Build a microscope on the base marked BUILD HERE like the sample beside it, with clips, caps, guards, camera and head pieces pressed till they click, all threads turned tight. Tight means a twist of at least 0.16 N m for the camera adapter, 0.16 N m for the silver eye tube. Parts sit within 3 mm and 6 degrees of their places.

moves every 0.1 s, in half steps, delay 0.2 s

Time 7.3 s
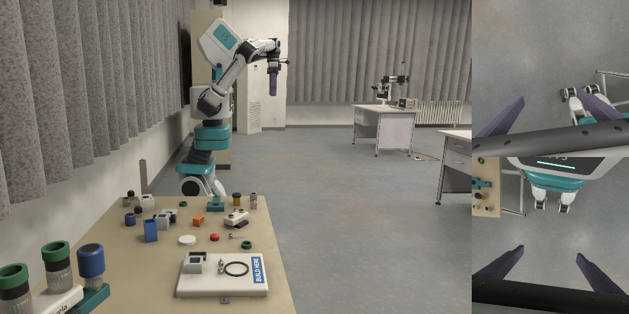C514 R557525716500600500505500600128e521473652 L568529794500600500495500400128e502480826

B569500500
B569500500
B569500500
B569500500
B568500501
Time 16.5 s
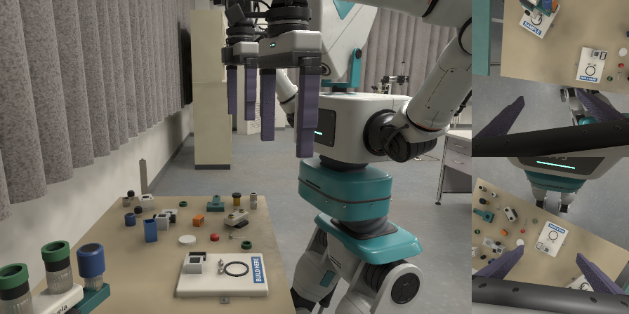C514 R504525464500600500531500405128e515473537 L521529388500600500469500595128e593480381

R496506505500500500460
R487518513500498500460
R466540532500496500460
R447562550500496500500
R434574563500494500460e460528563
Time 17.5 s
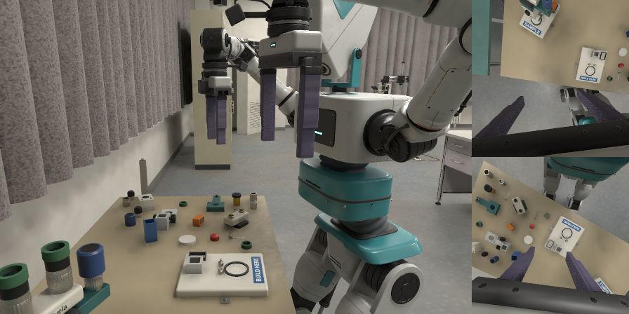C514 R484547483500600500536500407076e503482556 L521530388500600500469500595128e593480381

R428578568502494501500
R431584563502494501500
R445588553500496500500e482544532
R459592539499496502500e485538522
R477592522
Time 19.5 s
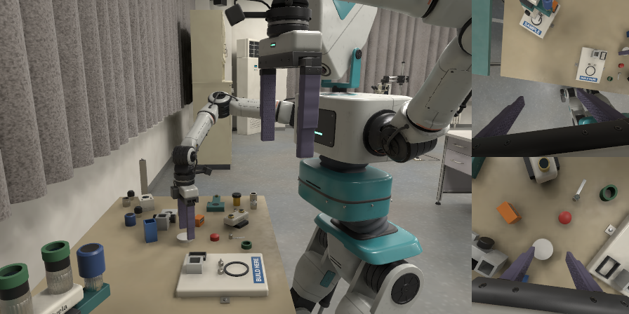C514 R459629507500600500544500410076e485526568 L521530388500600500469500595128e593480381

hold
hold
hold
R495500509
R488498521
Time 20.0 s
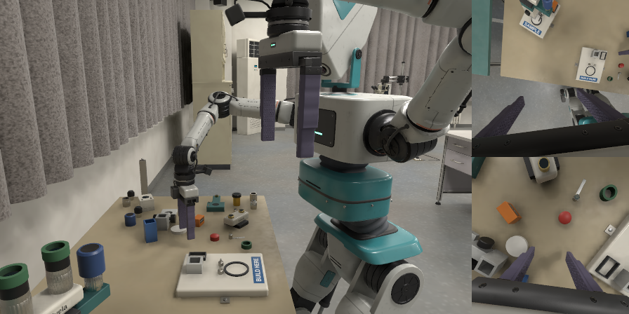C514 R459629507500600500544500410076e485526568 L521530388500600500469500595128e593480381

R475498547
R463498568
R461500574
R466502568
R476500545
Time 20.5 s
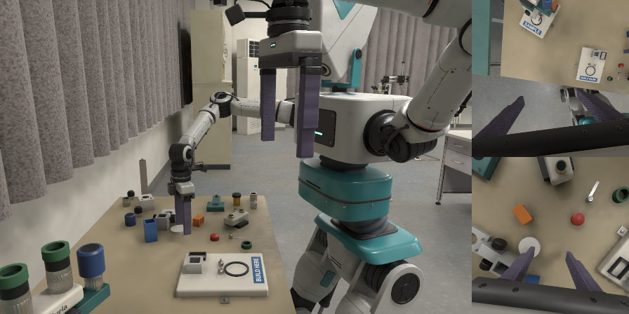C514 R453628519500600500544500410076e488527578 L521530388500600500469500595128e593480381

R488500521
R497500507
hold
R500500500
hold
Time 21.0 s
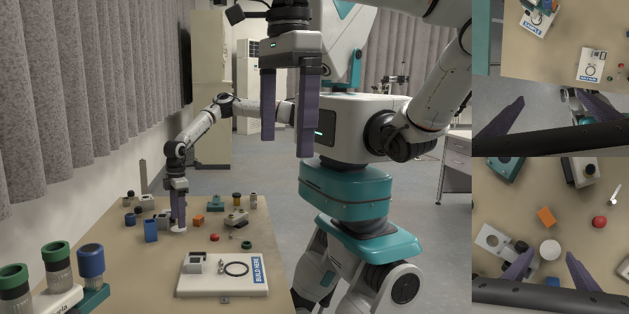C514 R448628527500600500544500410076e489528581 L521530388500600500469500595128e593480381

hold
R500508500
R500516500
R500526500
R500532500e497528497
R500526500
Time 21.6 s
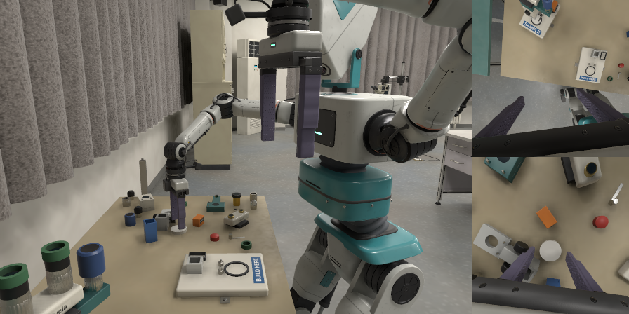C514 R448630527500600500544500410076e489529581 L521530388500600500469500595128e593480381

R499514502
R498504499
hold
hold
hold
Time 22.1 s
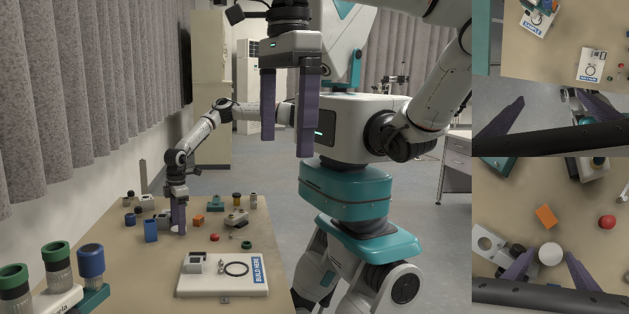C514 R448635527500600500544500410076e488533580 L521530388500600500469500595128e593480381

R500500500500500500460
R500500500500500500460
R500500500500500500460
hold
R500500500500500500460
R500500500500500500490
R500500500500500500490
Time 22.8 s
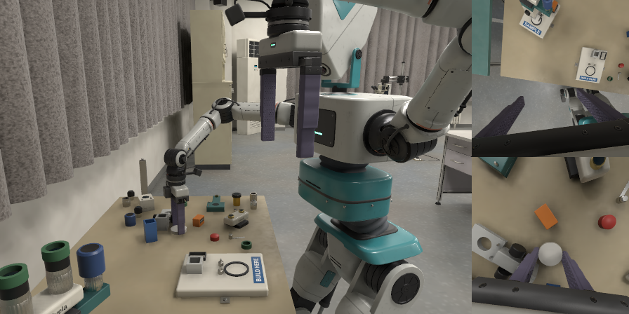C514 R448635527500600500544500410055e488533580 L521530388500600500469500595128e593480381

R500500500500500500490
R503494497
R506484492
R519462474
R534440451
R553438427501498498500
R566454412501496498500
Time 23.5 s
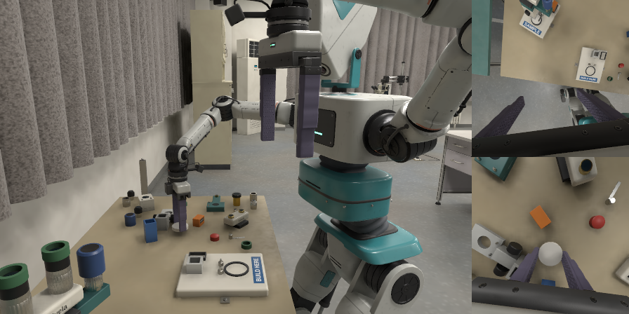C514 R452628521499600500544500410055e488529580 L521530388500600500469500595128e593480381

R572474404498496499500e484478441
R575490401498496499500
R575498401
R575502401500498500500
R576500399498496499500
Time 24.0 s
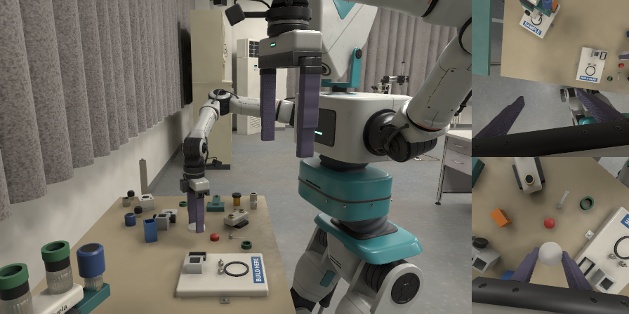C514 R472621495500600501547501412055e484524563 L521530388500600500469500595128e593480381

R576500399498496499500e498502406
R572500401498496499500e505500404
R569500404
R563506415499498502500
R551518433499498502500
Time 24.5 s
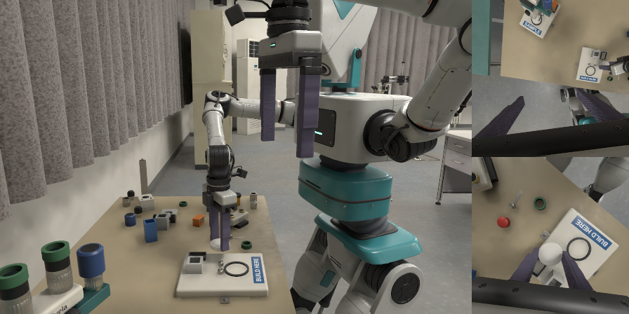C514 R492621468500600501550501413055e485525536 L521530388500600500469500595128e593480381

R534524455
R517522475498498499500
R506512489
hold
hold
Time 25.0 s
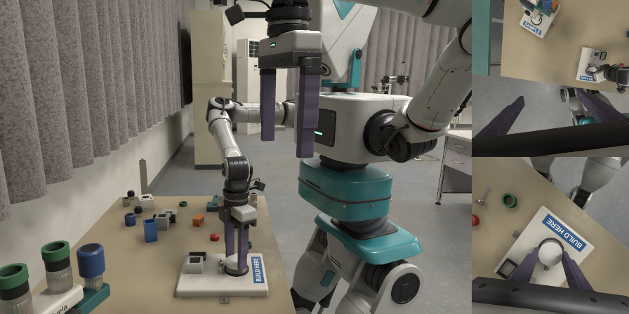C514 R500626457500600501551501414055e487529525 L521530388500600500469500595128e593480381

R499500502
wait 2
R500502500
R500504500
R502506501
R500508503
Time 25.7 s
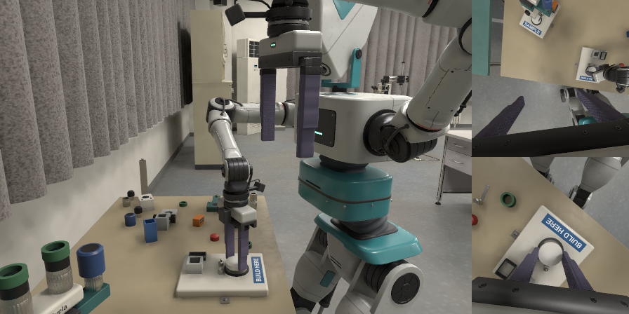C514 R500626457500600500551500414055e487529524 L521530388500600500469500595128e593480381

R500508503
R499508502
R500508500
R500510500
R500510500
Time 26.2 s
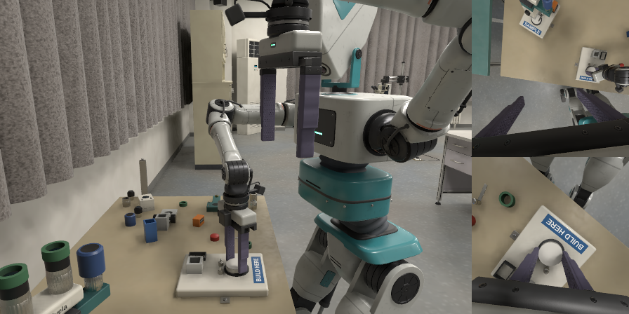C514 R501629457500600500551500414055e487531524 L521530388500600500469500595128e593480381

hold
hold
R500500500
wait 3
R500500500500500500519
hold
hold
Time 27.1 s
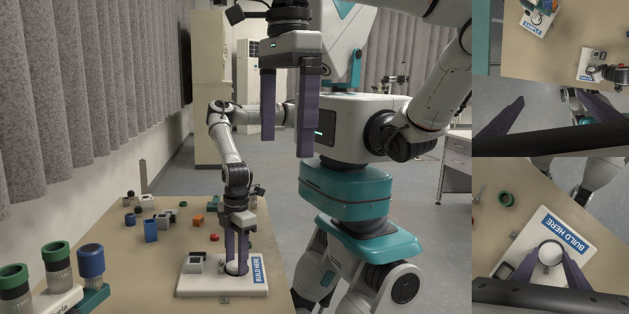C514 R500629457500600500551500414055e487531524 L521530388500600500469500595128e593480381

hold
R500496500
R502486501
R500474510500504500500
R496464533500508500500
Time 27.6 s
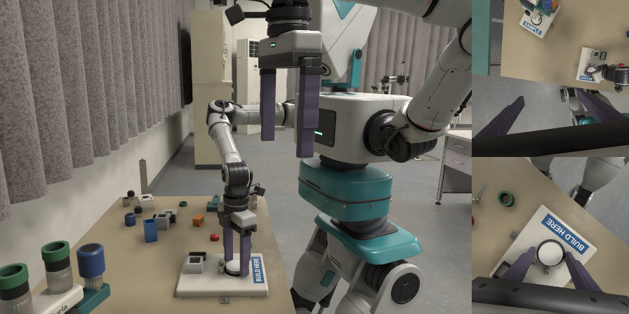C514 R501628457500600500551500414074e487530525 L521530388500600500469500595128e593480381

R494466562500512500500
R490482592500518500500
R488496614500524500500
R488500624501526498500
R489502625501526498500e503484618
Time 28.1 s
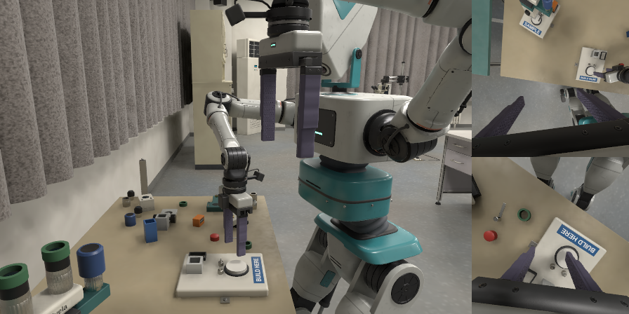C514 R499622477499600499538500408074e484524544 L521530388500600500469500595128e593480381

R489500625501526498500e514484619
R491504613503524500500e520492609
R493516592503518500500e520502583
R493524566503512500500
R496524537503508500500
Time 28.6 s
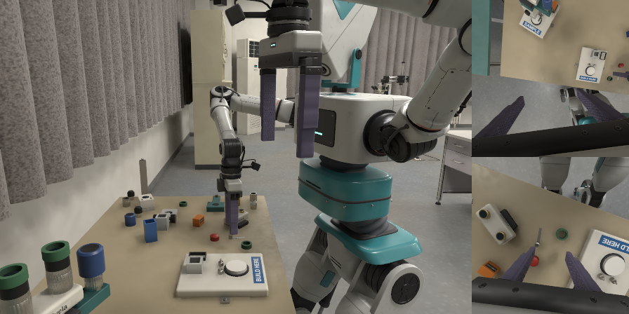C514 R496623506500600499518499402074e486521570 L521530388500600500469500595128e593480381

R497516516
R498508506
R499502502500500500500
hold
hold
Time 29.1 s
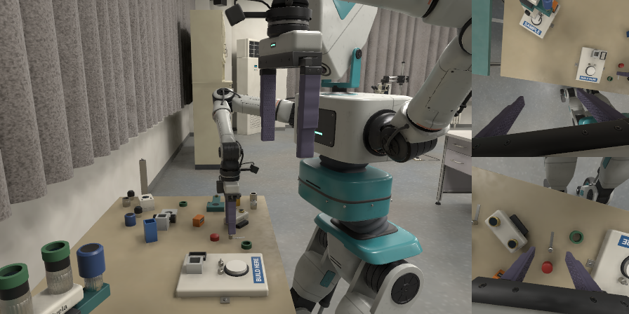C514 R496627514500600500513500401074e489523579 L521530388500600500469500595128e593480381

R500508500500500500460
R498520499500498500460
R500534500500498500460e495530496
R500540500500498500500e496540502
R499532502499498502500e499534504
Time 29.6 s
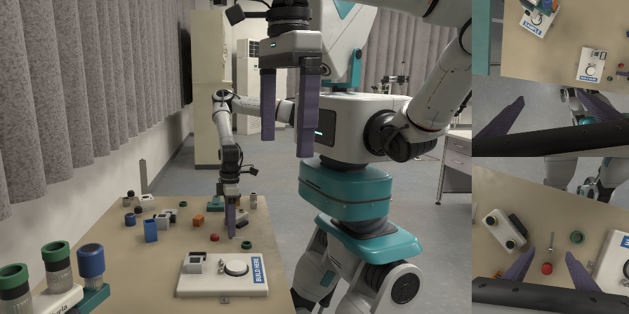C514 R496631513501600500514500401074e488527578 L521530388500600500469500595128e593480381

R500518500499500502477
hold
R500500500500500500500
R500500500
hold
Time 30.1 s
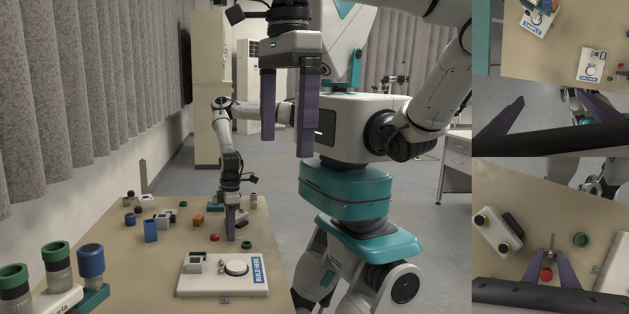C514 R495636513500600500514500401032e488531578 L521530388500600500469500595128e593480381

R500500500
hold
hold
R500500500500500500468
hold
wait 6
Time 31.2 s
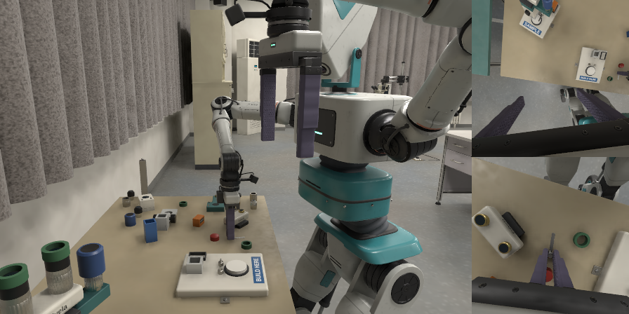C514 R495636513500600500514500401013e488531578 L521530388500600500469500595128e593480381

R501494496
R499482489
R496460466500502500500
R493436438500504500500
R492428411500506500500
R490436392500506500500
R488458380500508500500e487482389
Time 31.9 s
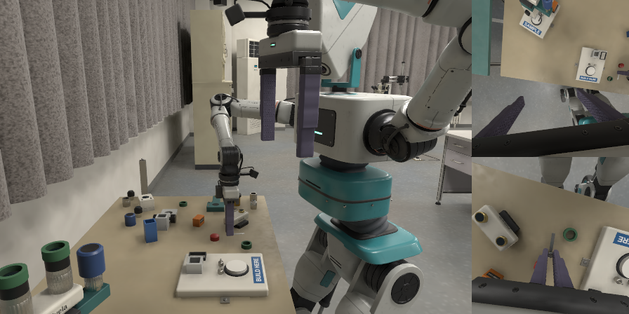C514 R494625503500600500512500401013e485526569 L521529388500600500469500595128e593480381

R488480375500508500500e493496384
R489494373497508500500e502508386
R489500376497508500500
R489508389499506502500
R490520410499504502500
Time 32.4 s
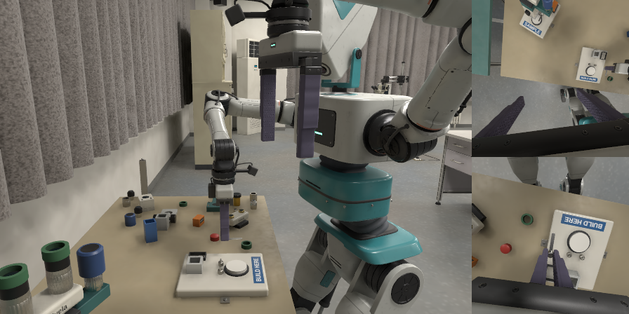C514 R492617473501600501506501400013e484524543 L521530388500600500469500595128e593480381

R492526440497504503500
R494522469
R496516489
R497508497
hold
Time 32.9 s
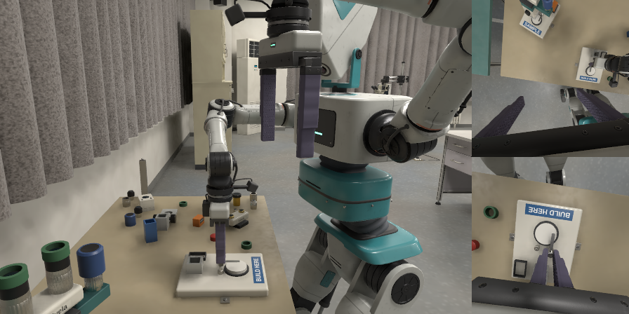C514 R490622452500600500501500400013e488531523 L521530388500600500469500595128e593480381

hold
hold
R500502500
R500506500
R499508502
R499508502498498499500
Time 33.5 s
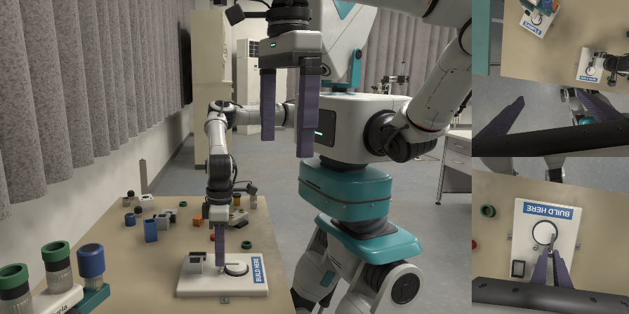C514 R490623452499600500501500400013e488532523 L521530388500600500469500595128e593480381

R500508500
R502510501
R500512500
R500512500
R500512500
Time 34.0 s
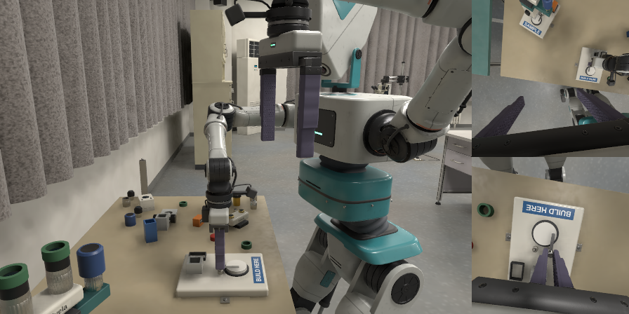C514 R490626452500600499502499400013e488533523 L521530388500600500469500595128e593480381

R500510500
R500514500
R500518500
R502522501
R502526501
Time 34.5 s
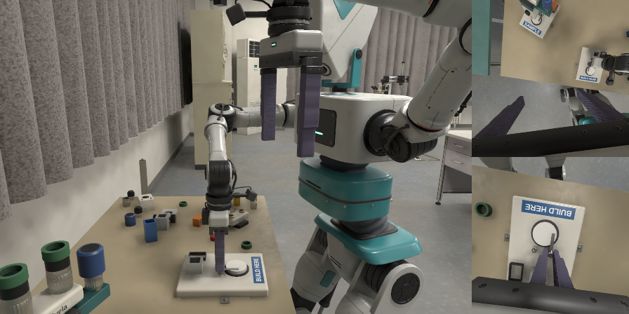C514 R489627452500600499502499400013e488534523 L521529388500600500469500595128e593480381

R502532501501500498500
R502536501
R502538501
R498502499
R500502500
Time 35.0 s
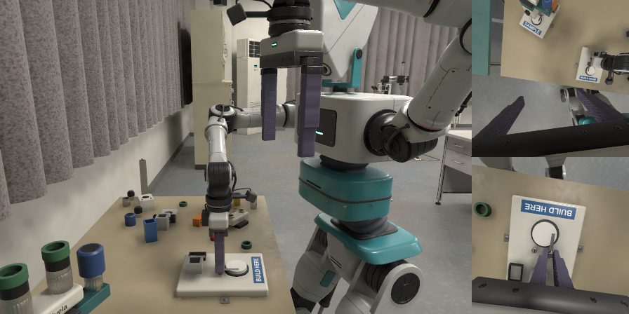C514 R489628452500600500502500400013e488535522 L521529388500600500469500595128e593480381

hold
hold
hold
hold
R500500500 L500502500
hold
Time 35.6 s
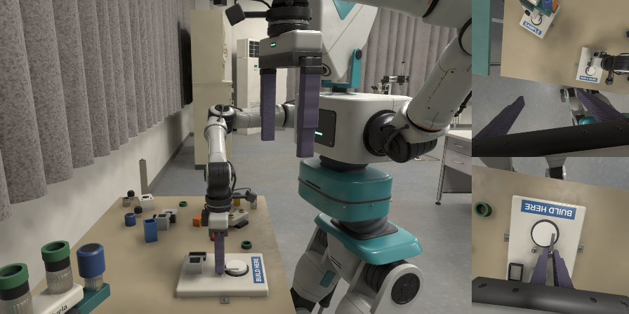C514 R489628452500600500502500400013e488535523 L521529388500600500469500595128e593480381

hold
hold
R500500500500500500519
hold
hold
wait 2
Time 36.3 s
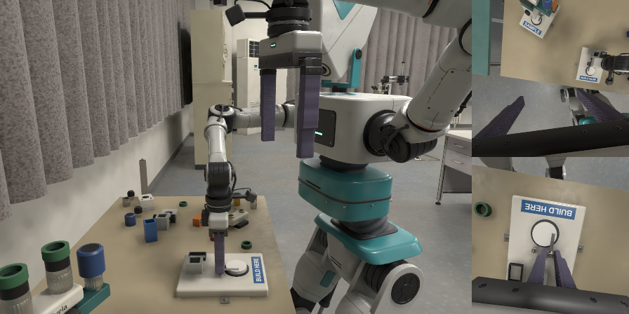C514 R489628452500600500502500400032e488535523 L521530388500600500469500595128e593480381

R500492500
R500480503
R502464520
R505452542
R505458573500502500500
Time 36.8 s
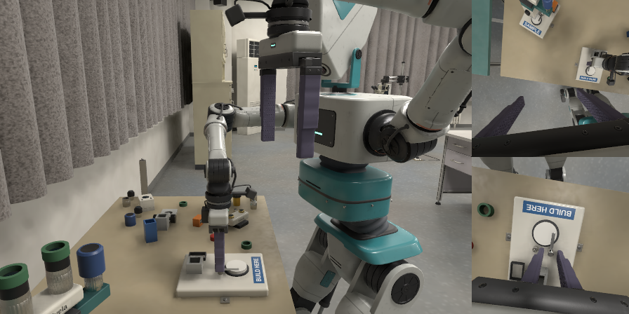C514 R490623454500600500502500400032e487532525 L521530388500600500469500595128e593480381

R508478604
R509494623501502498500
R511500630501504498500
R512502632e506482620
R512502632501502498500
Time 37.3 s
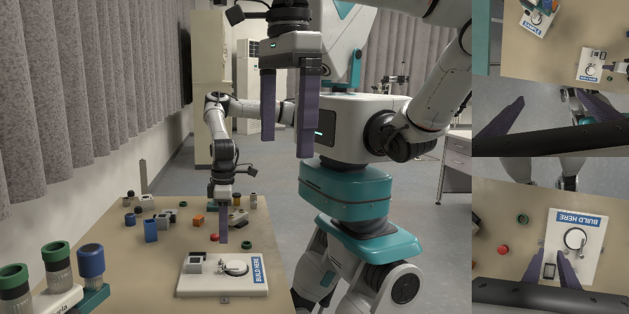C514 R492617478500600499500499400032e483525546 L521530388500600500469500595128e593480381

R512500632501504498500
R512502632
R512502632503502500500
R509502633503504500500e575508630
R509502633e595522631
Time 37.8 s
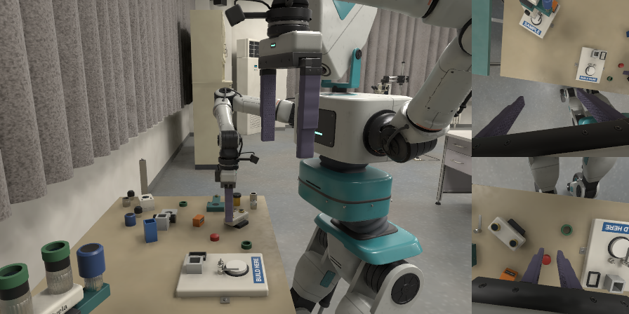C514 R495617518500600499497499400032e494524589 L521530388500600500469500595128e593480381

R512502632503502500500e616542627
R512508632503502500500e631550608
R511516630504504498500
R510530616
R508546596503502500500
